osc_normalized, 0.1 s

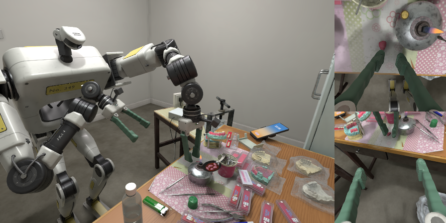R 559 92 106, 75 34 -57, 42 -91 0, 110. L 760 173 36, 9 -1 -100, -12 -99 0, 26. Camera 1070 -345 453, -60 71 -37, 76 65 1

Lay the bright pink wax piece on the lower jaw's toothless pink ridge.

[0.000, 0.002, 0.000, 0.000, 0.000, 0.000, -0.78, 0.046, 0.034, 0.000, 0.001, 0.016, -0.013, 0.58]
